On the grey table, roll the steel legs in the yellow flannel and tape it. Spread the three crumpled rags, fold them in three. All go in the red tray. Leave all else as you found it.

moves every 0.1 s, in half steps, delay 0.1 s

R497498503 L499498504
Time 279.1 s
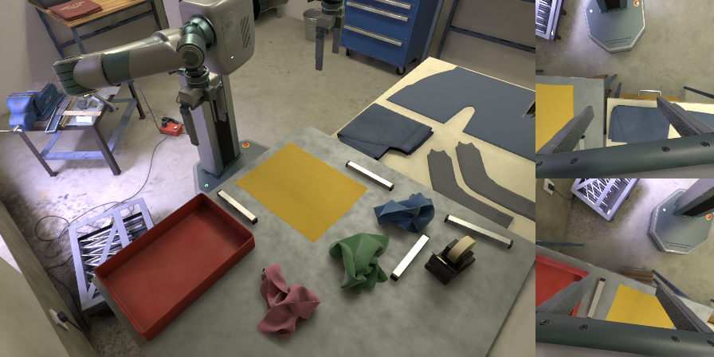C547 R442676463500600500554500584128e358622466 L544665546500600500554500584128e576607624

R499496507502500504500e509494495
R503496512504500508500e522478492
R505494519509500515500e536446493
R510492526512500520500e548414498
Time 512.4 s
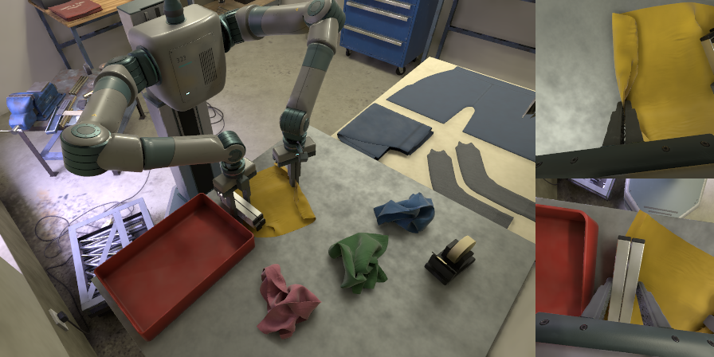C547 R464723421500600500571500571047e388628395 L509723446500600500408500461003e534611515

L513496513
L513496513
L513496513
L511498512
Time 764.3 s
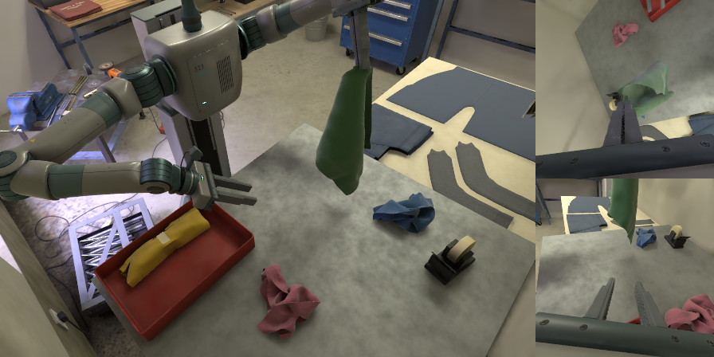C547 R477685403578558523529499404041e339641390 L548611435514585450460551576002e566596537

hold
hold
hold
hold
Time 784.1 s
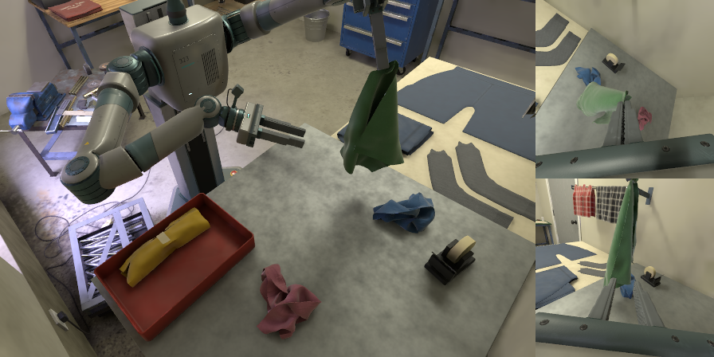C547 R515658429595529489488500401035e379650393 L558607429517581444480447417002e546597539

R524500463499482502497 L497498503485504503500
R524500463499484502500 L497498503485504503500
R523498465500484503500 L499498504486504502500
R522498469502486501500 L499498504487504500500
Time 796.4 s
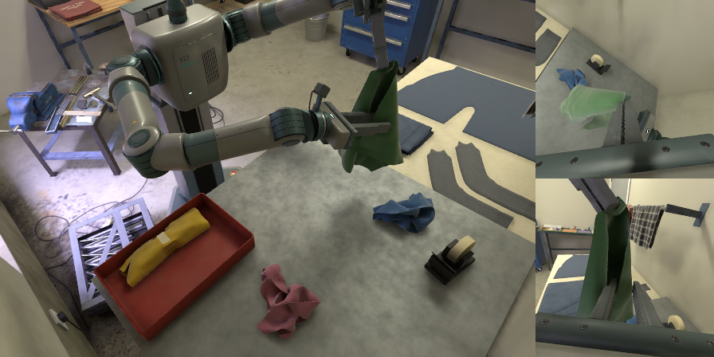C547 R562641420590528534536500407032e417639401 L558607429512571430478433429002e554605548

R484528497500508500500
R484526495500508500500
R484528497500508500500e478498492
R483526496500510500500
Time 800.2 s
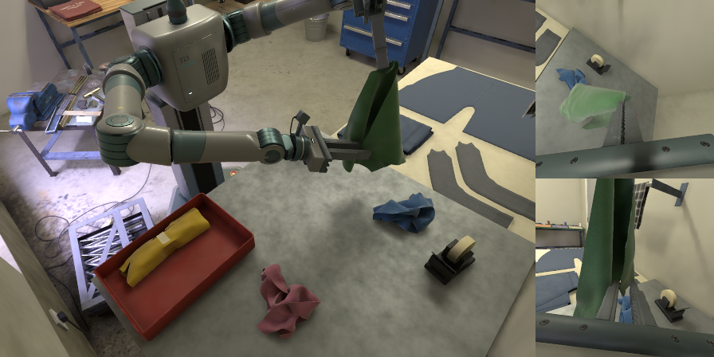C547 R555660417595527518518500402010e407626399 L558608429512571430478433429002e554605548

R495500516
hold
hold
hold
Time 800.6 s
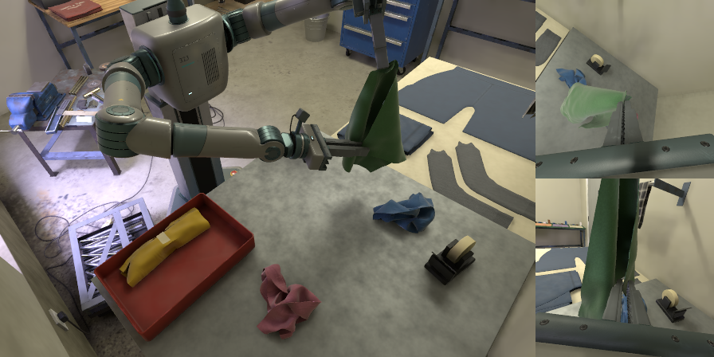C547 R555660419594528518519500402010e408621400 L558607429512571430478433429002e554605548

R496498505500500500495
R496500505500500500495
hold
hold
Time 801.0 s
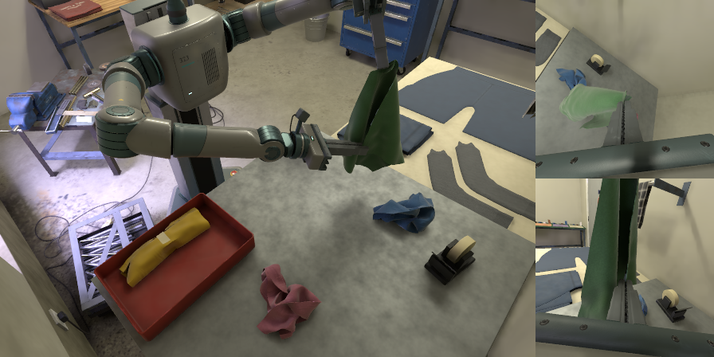C547 R555660419594528518519500402002e408621400 L558607429512571430478433429002e554605548

hold
hold
hold
hold
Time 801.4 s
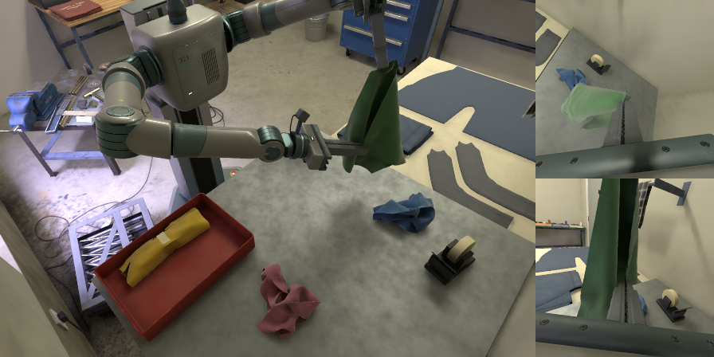C547 R555660419594528518519500402002e408621400 L558607429512571430478433429002e554605548

hold
hold
hold
hold
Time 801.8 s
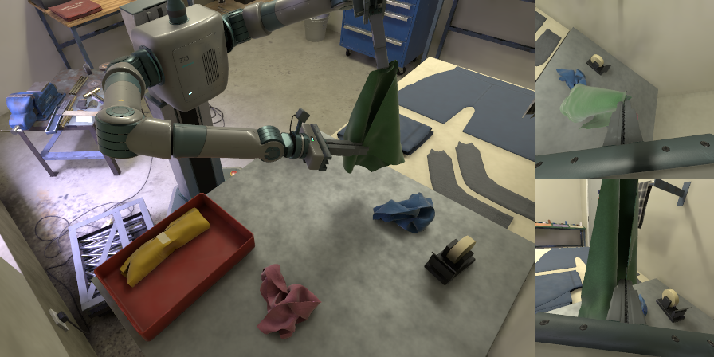C547 R555660419594528518519500402002e408621400 L558607429512571430478433429002e554605548

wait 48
R497496510499498502500 L497498503501504496500
R493494502496494505500e488602480 L497498503502510491500
R488490493494490508500 L499498502505518484500
R483490483493486512500 L499498502508522481500
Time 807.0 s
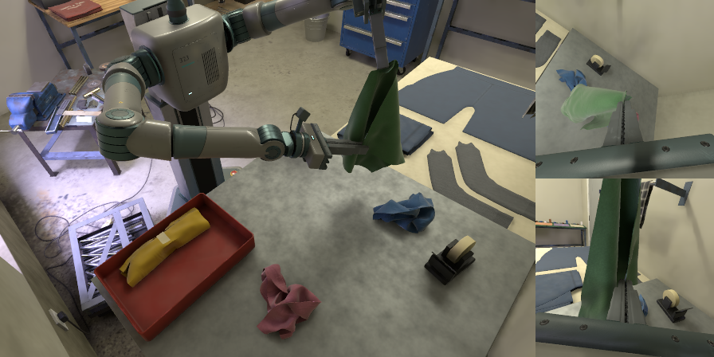C547 R555660420594529519520500402002e407625399 L558607429512571430475434429002e554605548

R481484482493482512500 L499498502509526476500
R482484488492480514500 L499498504509528476500
R482484491490480512500 L502498507509528476500
R483484489490480512500 L502498507509528476500
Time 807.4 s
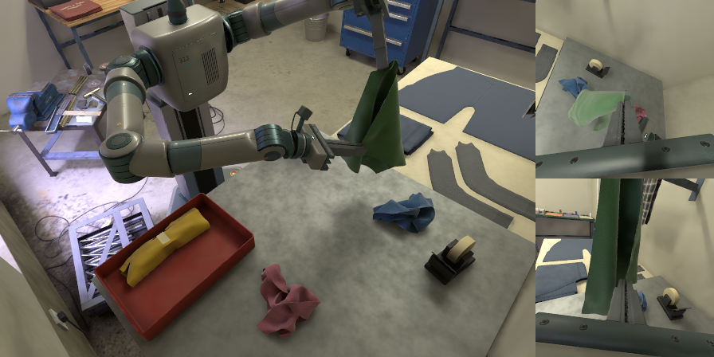C547 R552658416589537526529497404002e406638397 L558608429511572432458442431002e553604547

R482484488492480514500 L501498506509528476500
R483484486490480515500 L500500503509528476500
R482484488490480515500 L500500503509528476500
R482484488489480514500 L501500506507528475500
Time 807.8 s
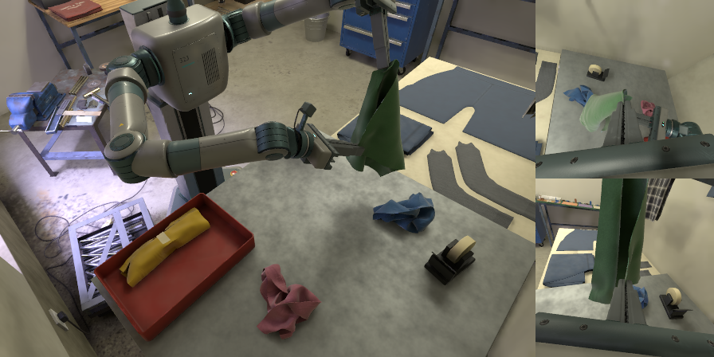C547 R549656414583545534540495408002e409638398 L559608429510574434440452436002e553603546

R479482488489482514500 L502500507507528475500
R479482488489482514500 L502502507509528476500
R479482488489484514500 L502502507508528478500
R477482487487488513500 L501504506508528478500
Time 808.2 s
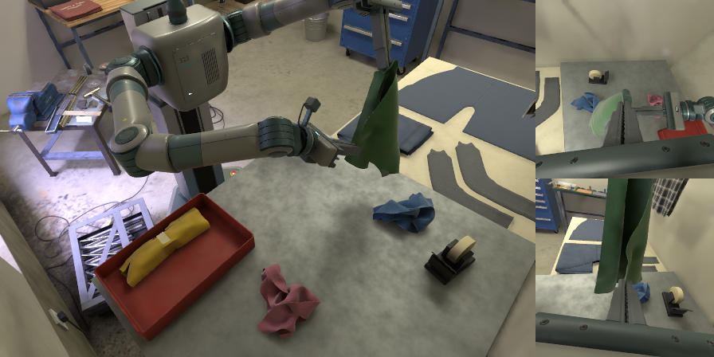C547 R546654412574554539550494414002e413635400 L559608430510576436424464446002e552603545

R478482485484494510500 L501504508505530478500
R478482485481498511500 L501504508503530480500
R478480485480500509500 L501504508502532481500
R478482485478500508500 L499506507502532481500
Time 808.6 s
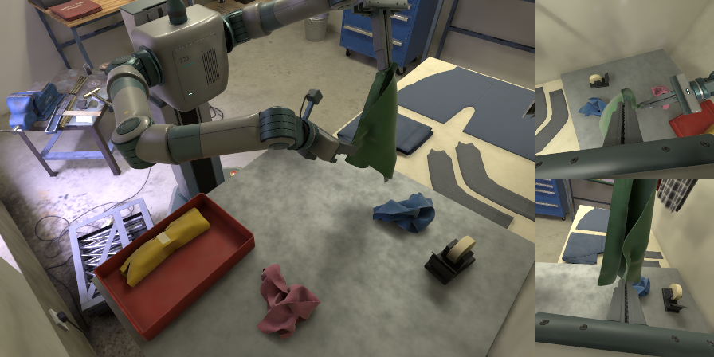C547 R543651409568562538555490417002e415629402 L560609431509577437412476458002e552603545

R477480487478500508500 L501508508502532481500
R477480487479500507500 L501508508501530480500
R477478487479500507500 L501508508501530480500
R477478487479500507500 L501508508502530481500
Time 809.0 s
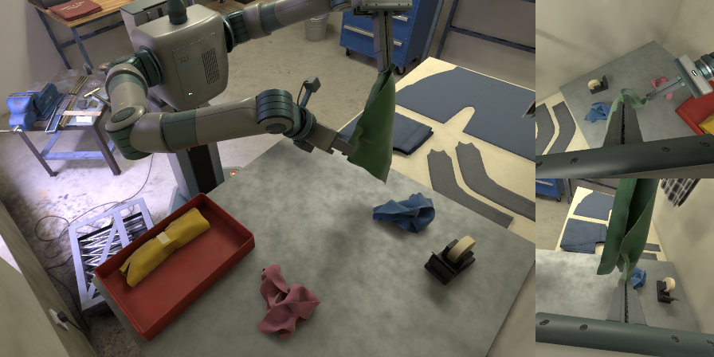C547 R539648406565570530556482419002e414621402 L561611432506577436403488477002e554606547

R478478490478500508500 L501510508503532480500
R478478490478500508500 L501510508503532480500
R479478491480500509500 L501512508503532480500
R481474492481500508500 L501512508502530481500
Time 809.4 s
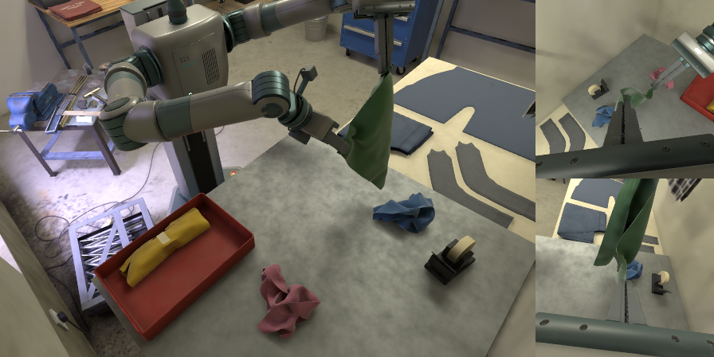C547 R536645404562575522557476421002e413617403 L561613433503577436400498493002e555607547

R481476492481502508500 L501512508502530481500
R481474495481502508500 L501512508502530481500
R481474495481502508500 L498512509501532480500
R481472498482500509500 L499512507499532482500
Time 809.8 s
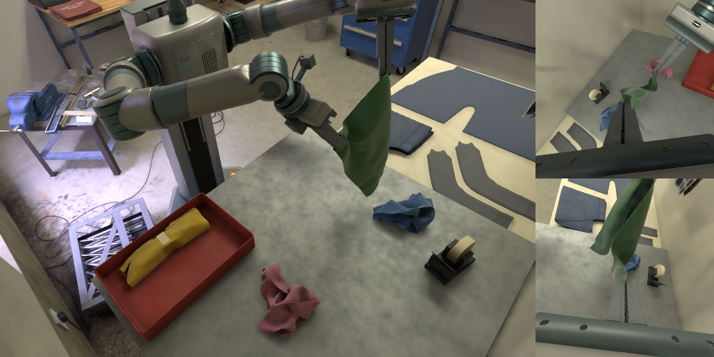C547 R533641403559580513558470424002e412611405 L562615434501578437401509510002e556609548

R483472496482500509500 L499514507499532482500
R484470497482500509500 L499514507499530482500
R485472496482502509500 L499516507499530482500
R484470497482502509500 L499514507499530482500
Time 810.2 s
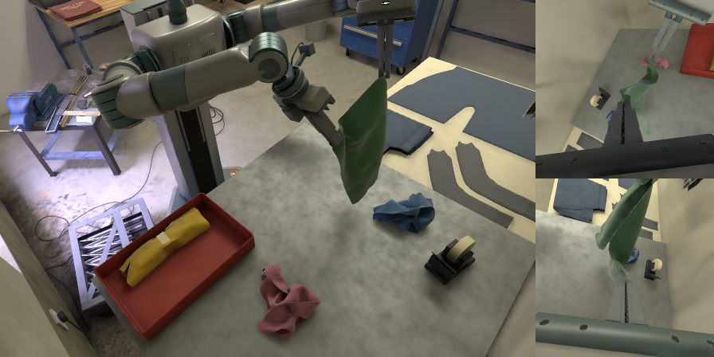C547 R531637402554584505559466427002e412605407 L562617435498578437406520528002e557611549

R486470499484502510500 L499514507499532482500
R487468500482500509500 L499514507499532482500
R487470500484500510500 L498516506499532482500
R487470500482500509500 L499518504499530482500
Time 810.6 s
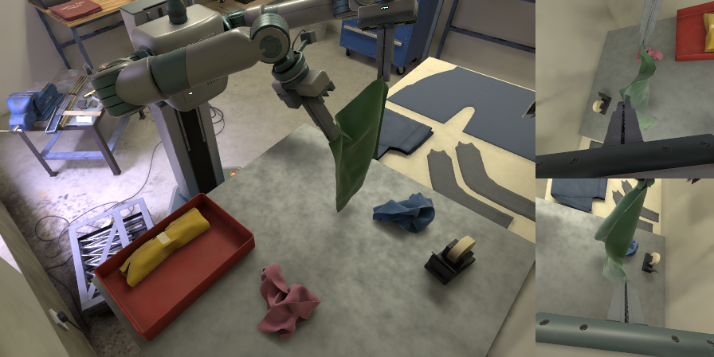C547 R528632401549587495561461431002e414598411 L562621436494578437417531546002e558614549

R487470500482502509500 L498516506499530482500
R487468500482502509500 L498516506499530482500
R489472501485502509500 L498512506500526484500
R492478501489500507500 L497510503499522489500
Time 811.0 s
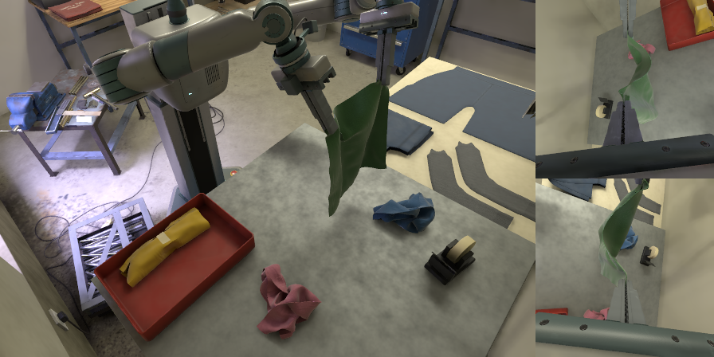C547 R527628401545588487562459434002e415594414 L562623436492578438428539558002e559616550

L497506503
L499502502500506497500
hold
R496498502
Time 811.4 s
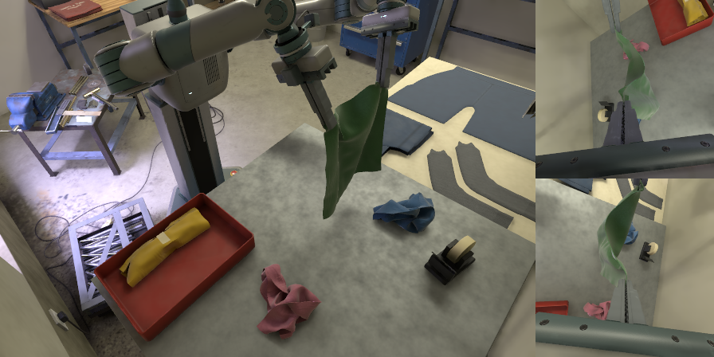C547 R526625401542589483564458436002e417592416 L562625437490578438436542564002e559617550

hold
L496498502
hold
hold
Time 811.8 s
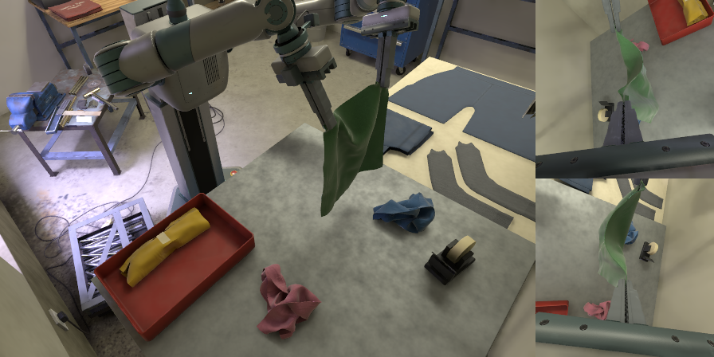C547 R526625401542589483564458436002e416592416 L562625437490578439436542564002e559617550

R497498497
hold
hold
hold
